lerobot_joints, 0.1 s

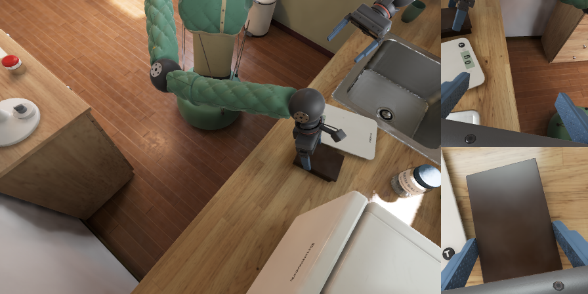R joints 75 -9 -59 68 -119 85 1, 849 380 956, 20 43 -88, 91 -42 0, 94. L joints 61 109 -47 131 131 -51 143, 519 463 1090, 49 -59 -65, -80 -60 -6, 110. Torso joints 526. Camera 1174 68 1615, -43 3 -90, -7 100 6
{"right_j1.pos": 75.4, "right_j2.pos": -8.7, "right_j3.pos": -58.8, "right_j4.pos": 68.3, "right_j5.pos": -119.1, "right_j6.pos": 85.2, "right_j7.pos": 1.4, "right_grip.pos": 86, "left_j1.pos": 61.3, "left_j2.pos": 109.3, "left_j3.pos": -47.0, "left_j4.pos": 130.8, "left_j5.pos": 130.9, "left_j6.pos": -51.0, "left_j7.pos": 143.5, "left_grip.pos": 100, "t1.pos": 525.7}

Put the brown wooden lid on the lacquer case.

{"right_j1.pos": 75.3, "right_j2.pos": -8.7, "right_j3.pos": -58.9, "right_j4.pos": 68.3, "right_j5.pos": -119.1, "right_j6.pos": 85.2, "right_j7.pos": 1.4, "right_grip.pos": 100, "left_j1.pos": 61.3, "left_j2.pos": 109.3, "left_j3.pos": -47.0, "left_j4.pos": 130.7, "left_j5.pos": 130.9, "left_j6.pos": -51.1, "left_j7.pos": 143.5, "left_grip.pos": 100, "t1.pos": 525.5}
